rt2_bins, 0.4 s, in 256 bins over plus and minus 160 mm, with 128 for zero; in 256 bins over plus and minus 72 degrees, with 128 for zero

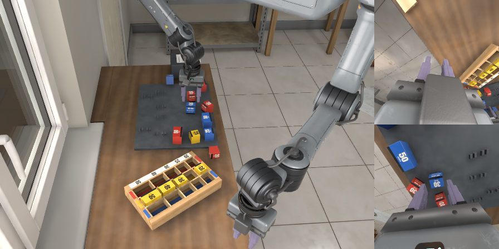R -7 -321 86, 0 0 -100, 59 -81 0, 49. L 460 213 204, 0 0 -100, 0 -100 0, 30. Base. Camera 895 374 946, -59 -46 -66, -63 78 1

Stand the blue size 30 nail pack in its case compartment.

0 129 128 105 128 128 129 129 128 128 128 128 128 128 173 128 128 128
